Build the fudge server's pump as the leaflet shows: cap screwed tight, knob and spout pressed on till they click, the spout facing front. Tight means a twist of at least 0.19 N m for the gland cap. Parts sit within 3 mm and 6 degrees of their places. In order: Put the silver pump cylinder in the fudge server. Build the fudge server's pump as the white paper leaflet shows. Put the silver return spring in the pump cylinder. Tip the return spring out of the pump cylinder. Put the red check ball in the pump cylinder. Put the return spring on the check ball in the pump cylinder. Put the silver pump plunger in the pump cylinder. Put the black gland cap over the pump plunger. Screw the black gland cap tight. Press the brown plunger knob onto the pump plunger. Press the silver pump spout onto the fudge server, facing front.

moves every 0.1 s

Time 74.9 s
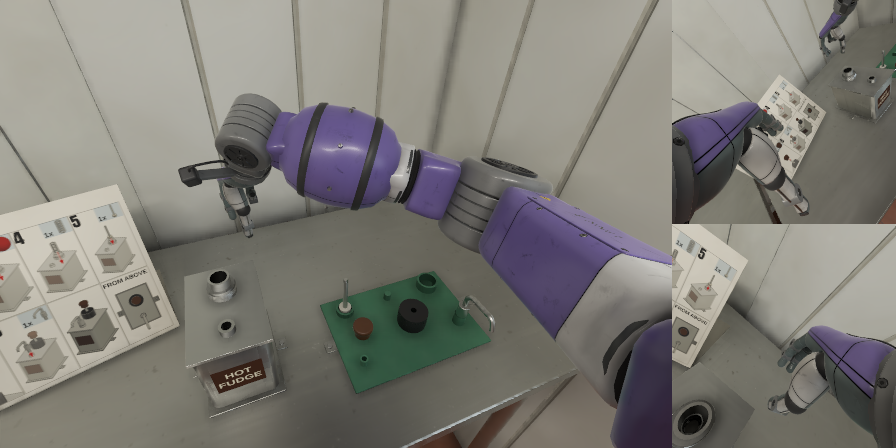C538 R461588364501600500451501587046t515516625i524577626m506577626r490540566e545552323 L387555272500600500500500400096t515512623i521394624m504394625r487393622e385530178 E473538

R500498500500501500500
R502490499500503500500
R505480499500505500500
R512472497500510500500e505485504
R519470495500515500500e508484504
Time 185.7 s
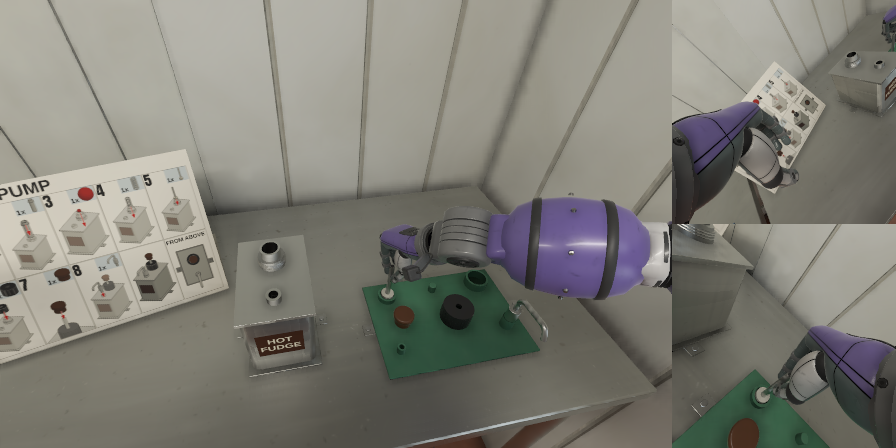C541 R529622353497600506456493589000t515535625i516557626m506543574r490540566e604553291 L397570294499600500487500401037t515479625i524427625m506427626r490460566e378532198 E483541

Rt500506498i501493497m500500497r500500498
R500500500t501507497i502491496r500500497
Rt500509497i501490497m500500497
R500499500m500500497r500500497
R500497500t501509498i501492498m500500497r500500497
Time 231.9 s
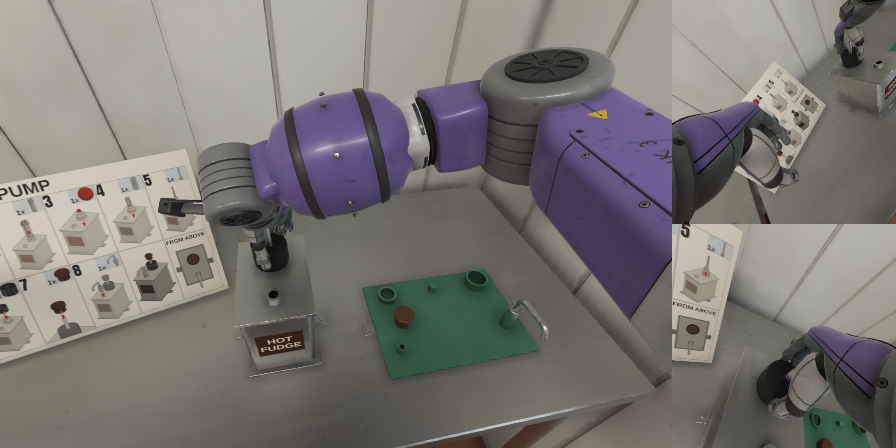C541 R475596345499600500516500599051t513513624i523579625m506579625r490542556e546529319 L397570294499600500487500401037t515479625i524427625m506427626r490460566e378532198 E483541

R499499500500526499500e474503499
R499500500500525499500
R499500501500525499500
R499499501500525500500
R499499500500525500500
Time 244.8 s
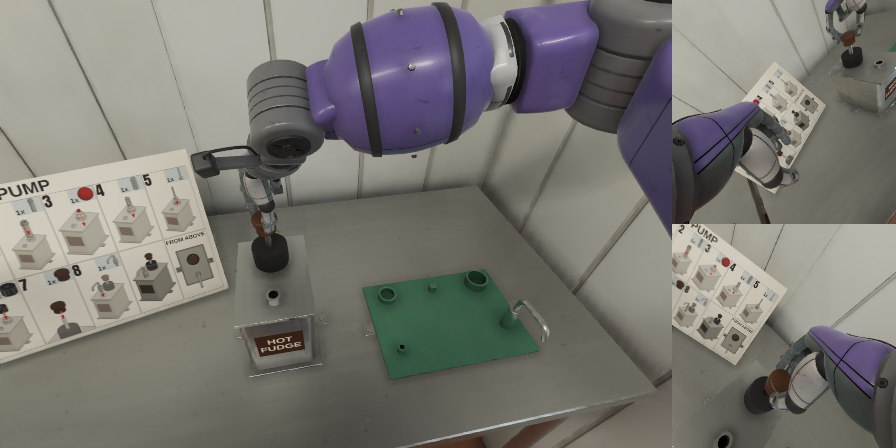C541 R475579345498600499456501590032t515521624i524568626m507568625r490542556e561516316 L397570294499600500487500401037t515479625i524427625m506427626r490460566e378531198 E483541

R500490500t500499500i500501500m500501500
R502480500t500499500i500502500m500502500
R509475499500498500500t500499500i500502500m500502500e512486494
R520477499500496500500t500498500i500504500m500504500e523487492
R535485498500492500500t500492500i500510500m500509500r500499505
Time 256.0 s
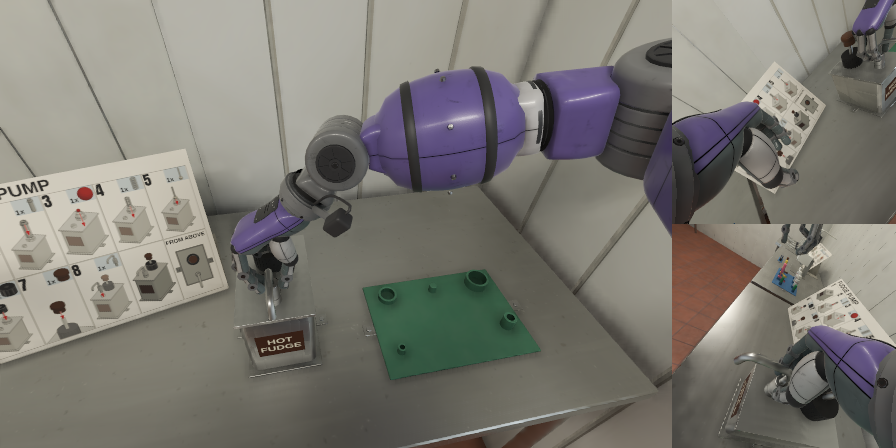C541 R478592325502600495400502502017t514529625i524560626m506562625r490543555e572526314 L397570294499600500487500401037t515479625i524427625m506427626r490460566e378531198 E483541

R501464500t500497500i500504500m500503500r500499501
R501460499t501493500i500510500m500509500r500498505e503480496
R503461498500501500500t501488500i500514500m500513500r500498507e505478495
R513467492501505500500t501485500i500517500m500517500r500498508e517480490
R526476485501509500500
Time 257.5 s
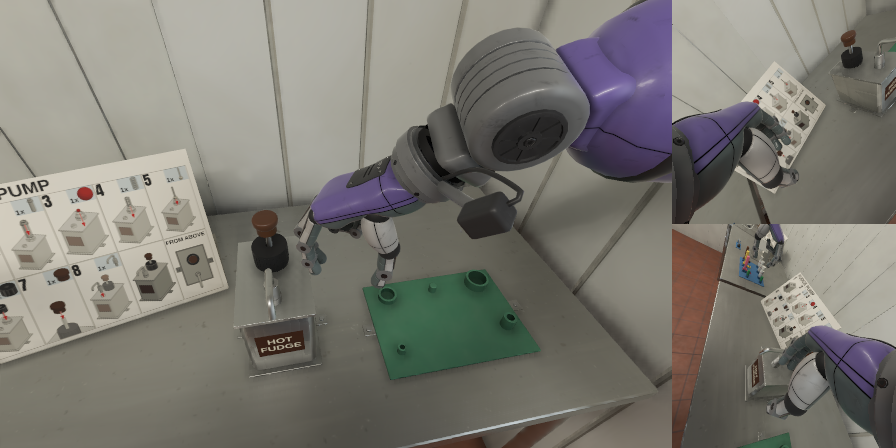C541 R505568309499600501407499537056t515511625i524581626m506582625r490540566e603516294 L397570294499600500487500401037t515479625i524427625m506427626r490460566e378531198 E483541

hold
hold
hold
hold
hold
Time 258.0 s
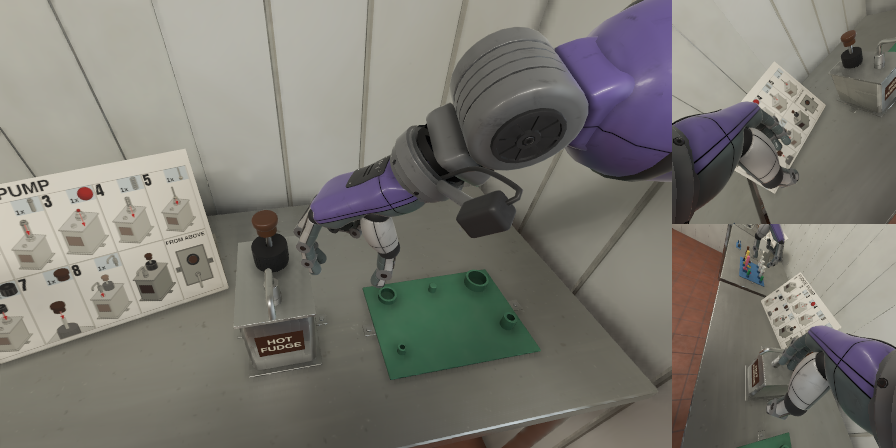C541 R505568309500600500407499536056t515511625i524581626m506582625r490540566e602516294 L397570294499600500487500401037t515479625i524427625m506427626r490460566e378531198 E483541

hold
hold
hold
hold
hold
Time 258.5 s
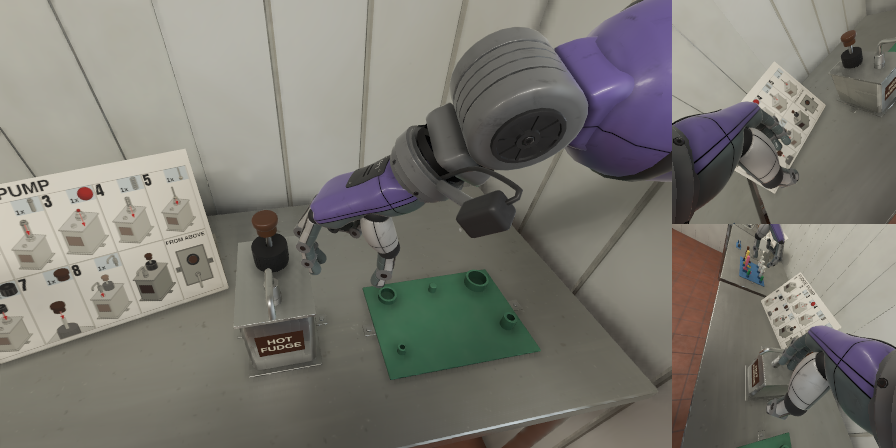C541 R505568309500600500407499536056t515511625i524581626m506582625r490540566e602516294 L397570294499600500487500401037t515479625i524427625m506427626r490460566e378531198 E483541

done
